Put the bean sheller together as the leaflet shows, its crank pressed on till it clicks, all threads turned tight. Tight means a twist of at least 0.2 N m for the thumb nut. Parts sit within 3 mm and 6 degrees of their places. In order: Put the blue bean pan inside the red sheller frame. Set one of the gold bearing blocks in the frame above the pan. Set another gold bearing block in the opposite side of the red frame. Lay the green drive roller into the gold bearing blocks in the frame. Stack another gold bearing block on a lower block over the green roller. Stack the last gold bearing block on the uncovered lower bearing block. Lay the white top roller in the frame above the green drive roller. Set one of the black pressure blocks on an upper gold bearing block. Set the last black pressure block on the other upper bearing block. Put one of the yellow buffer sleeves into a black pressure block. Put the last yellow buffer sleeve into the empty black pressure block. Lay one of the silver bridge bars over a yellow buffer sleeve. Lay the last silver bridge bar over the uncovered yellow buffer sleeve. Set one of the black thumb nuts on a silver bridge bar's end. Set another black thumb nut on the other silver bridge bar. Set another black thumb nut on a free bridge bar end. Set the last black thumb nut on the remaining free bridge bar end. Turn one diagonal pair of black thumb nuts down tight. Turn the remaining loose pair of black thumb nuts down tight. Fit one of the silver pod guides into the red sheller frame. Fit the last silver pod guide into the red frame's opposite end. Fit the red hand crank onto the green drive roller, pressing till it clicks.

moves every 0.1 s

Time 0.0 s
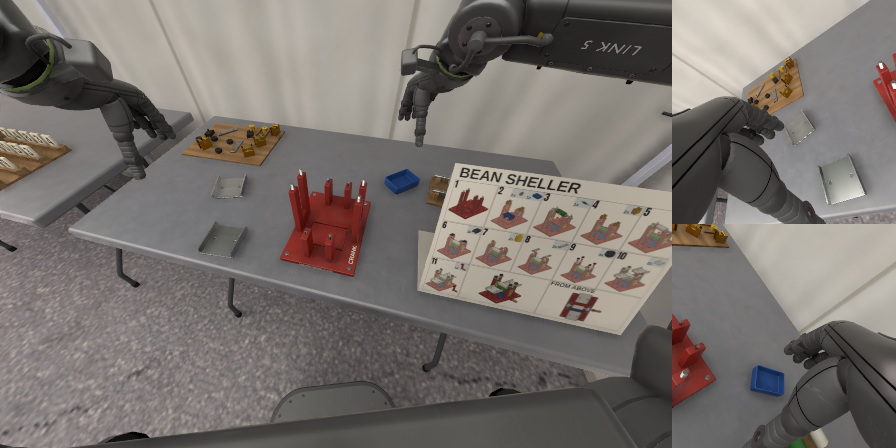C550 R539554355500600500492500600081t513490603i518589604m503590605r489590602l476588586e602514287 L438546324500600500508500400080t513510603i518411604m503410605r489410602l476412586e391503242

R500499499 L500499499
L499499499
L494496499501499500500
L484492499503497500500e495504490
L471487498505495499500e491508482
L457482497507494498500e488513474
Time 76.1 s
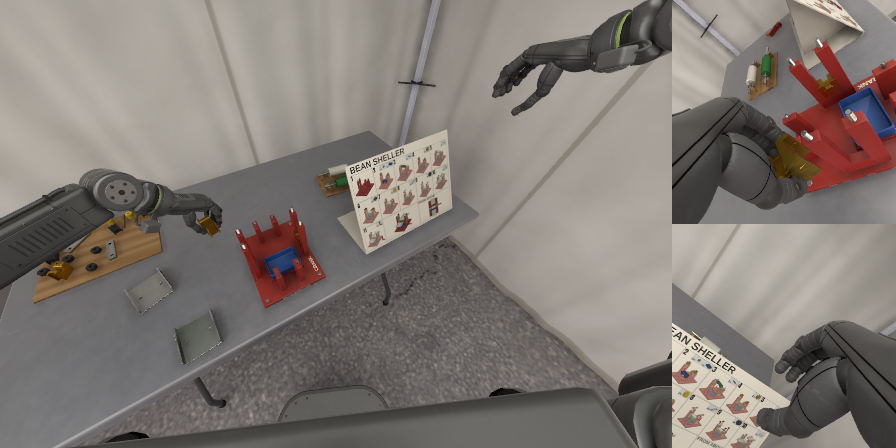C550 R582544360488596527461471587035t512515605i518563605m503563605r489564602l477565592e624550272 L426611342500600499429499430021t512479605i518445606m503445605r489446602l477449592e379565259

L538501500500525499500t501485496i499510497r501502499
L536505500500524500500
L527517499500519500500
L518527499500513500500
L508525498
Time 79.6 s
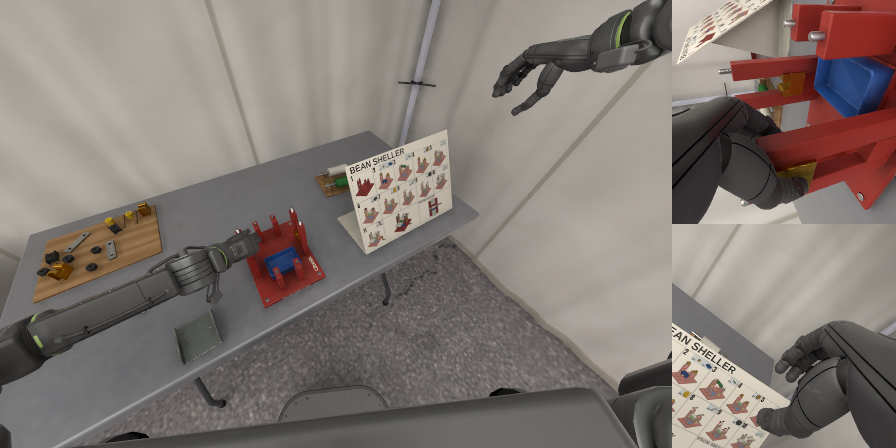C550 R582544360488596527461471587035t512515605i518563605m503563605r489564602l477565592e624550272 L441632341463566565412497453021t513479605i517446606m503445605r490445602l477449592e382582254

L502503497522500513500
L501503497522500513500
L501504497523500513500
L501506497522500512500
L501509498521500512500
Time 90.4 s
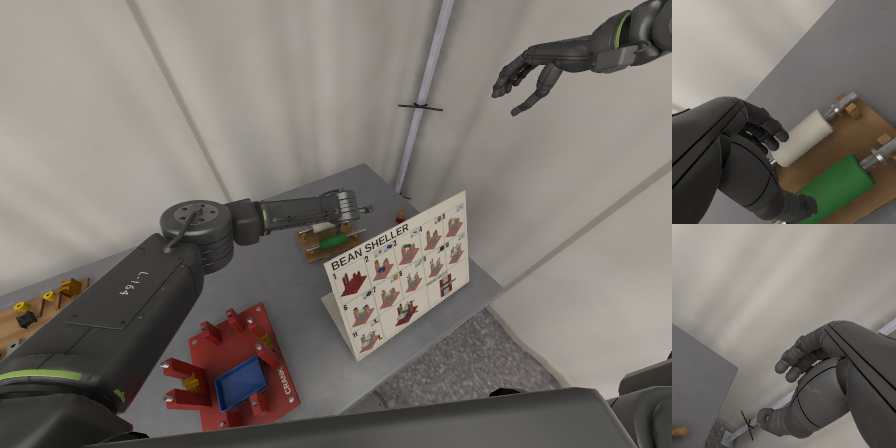C550 R581544360488596527461471587035t512515605i518563605m503563605r489564602l477565592e623550272 L500640366500600500541500409055t513495604i517426605m503427605r490426602l477426592e449573304

L504531492501501499500
L504542491
L503541494e514530489
L501533496e513527489
L500525497500500500500e511522490
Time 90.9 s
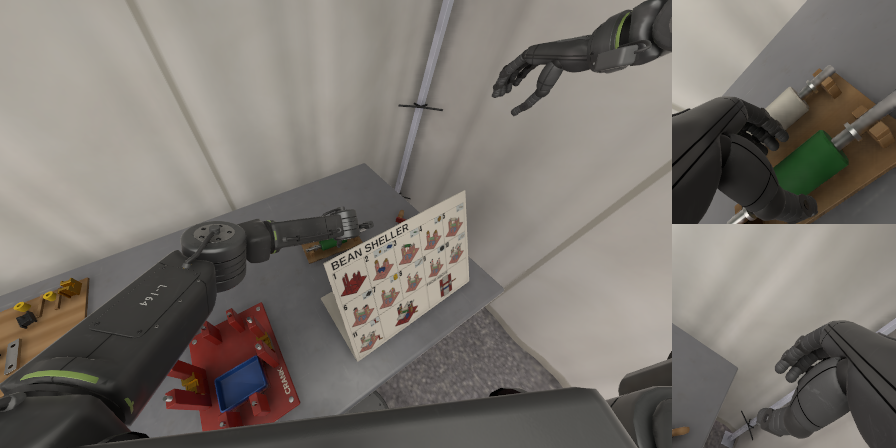C550 R581544360488596527461471587035t512515605i518563605m503563605r489564602l477565592e623550272 L502653364500600500540500409055t513495604i517426605m503427605r490426602l477426592e452582301

L499515498e508514493
hold
hold
Lt500496500i500504500m500503500r500503500l500501500
Lt500493500i500506500m500505500r500505500l500503500
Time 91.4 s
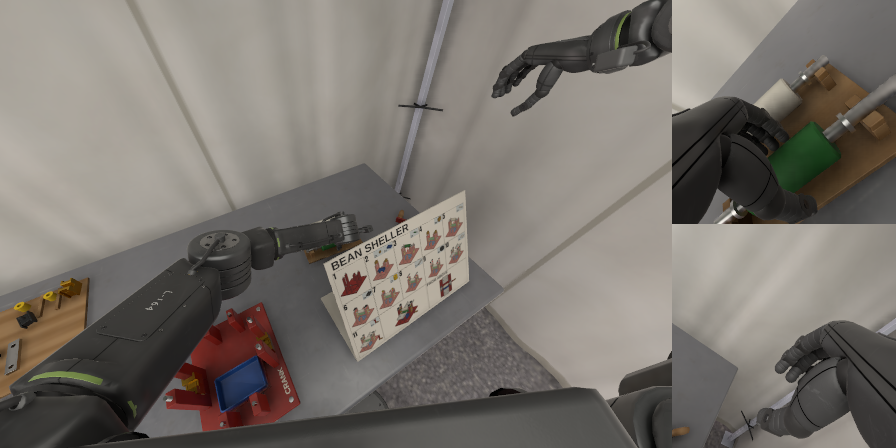C550 R581544360488596527461471587035t512515605i518563605m503563605r489564602l477565592e623550272 L502657364500600500540500408052t513493604i517428605m503428605r490428602l477428592e454585299

Lr500505500l500503500
Lt500495500i500505500m500505500r500505500l499500499
Lt500496500i500505500m500505500r500505500l499498498
Lt500496500i500505500m500505500r500505500
Lt500496500i501505500m500505500r500505500l500494498
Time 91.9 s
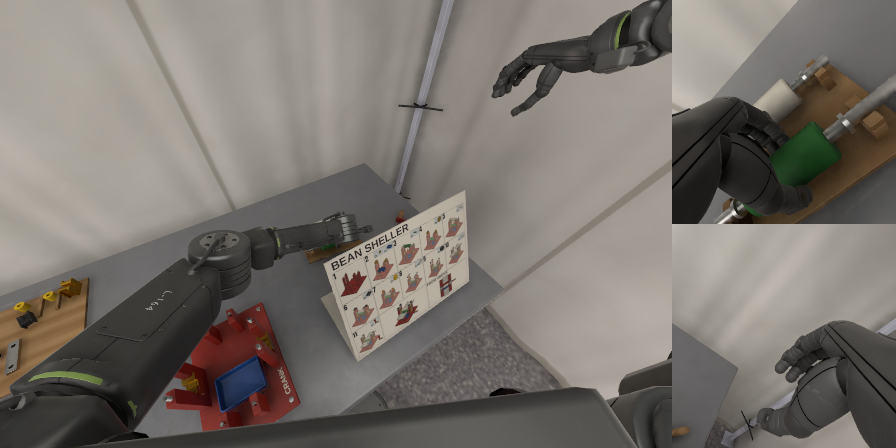C550 R581544360488596527461471587035t512515605i518563605m503563605r489564602l477565592e623550272 L502657364500600500540500408037t513486604i517436605m503436605r490436602l477430592e454585299

Lt500496500i501504500m500505500r500504500l500494499
Lt500501500i501500500m500505500r500504500
Lt500495500i500502500m500501500r500505500l500501500
Lt501482497i499507499m500503499
Lt502471492i499513497m501505498r500502500l500502501
L499498498t502470490i499514496m501507497r500504499l500502501
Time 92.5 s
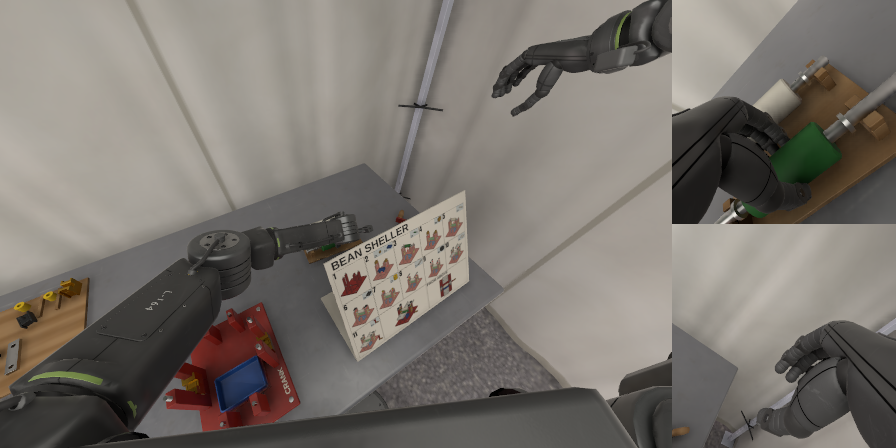C550 R581544360487596527461471587035t512515605i518563605m503563605r489564602l477565592e623550272 L502657364500600500540500408032t513483604i518439605m503438605r490438602l477426592e454585300

L499494499t502470490i500516496m501509497
L499488499m500510497l500501500
L499478499l500499500
L499468499
L500459499
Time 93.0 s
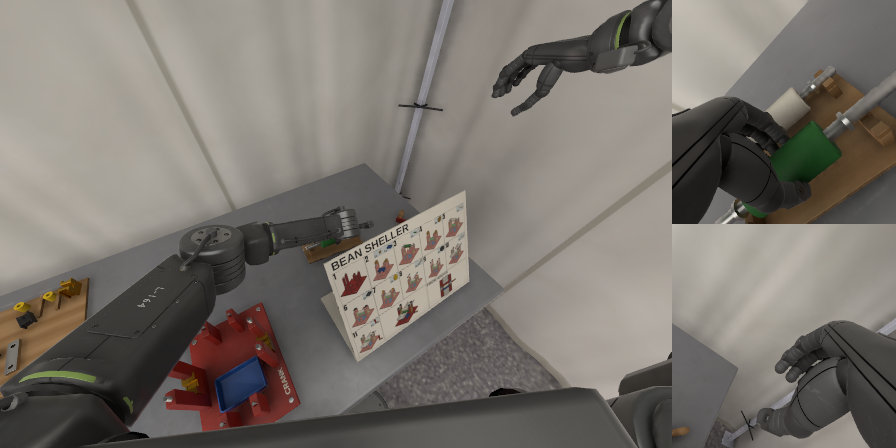C550 R581544359487596527461471587035t512515605i518563605m503563605r489564602l477565592e623550272 L502651364500600500540500408032t513483605i518439605m503438605r490439602l477427592e451583300

L500456499
L500466499
hold
L499491499
hold
